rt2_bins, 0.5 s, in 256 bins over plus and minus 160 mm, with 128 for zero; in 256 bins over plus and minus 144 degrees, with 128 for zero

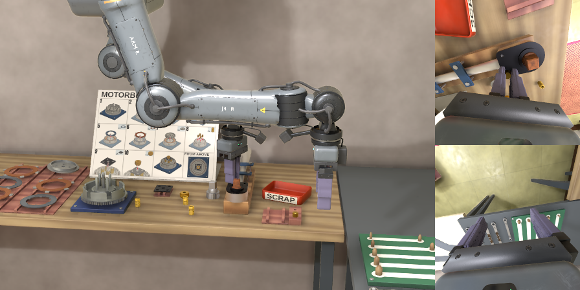R 505 -244 217, 0 0 -100, 0 100 0, 94. L 263 214 87, 0 0 -100, -45 -89 0, 14. Base. Camera 425 -1711 775, -10 95 -29, 99 11 0

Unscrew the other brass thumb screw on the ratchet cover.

0 128 128 128 128 128 128 0 128 128 127 128 128 150 254 128 128 128
